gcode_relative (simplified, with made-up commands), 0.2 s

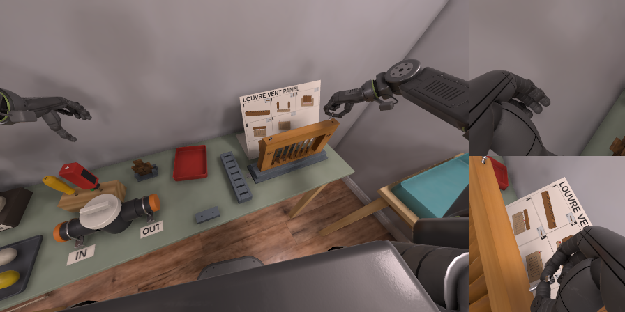R 537 -452 1062, 10 5 -99, 62 78 10, 0, tips 15 30 90, 17 44 92, 6 37 60, -8 34 53, -18 33 48. L 514 339 1151, 14 -3 -99, -97 17 -14, 63, tips 13 -2 104, 18 -77 105, 4 -77 105, -11 -77 102, -23 -76 91. Base. Head -10 52. Camera 127 -14 1432, 61 -11 -79, -18 -98 0

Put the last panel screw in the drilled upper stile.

T1 G91 G1 X7.2 Y-17.4 Z-9.4 A0.3 B-0.1 C-0.8 S0.0
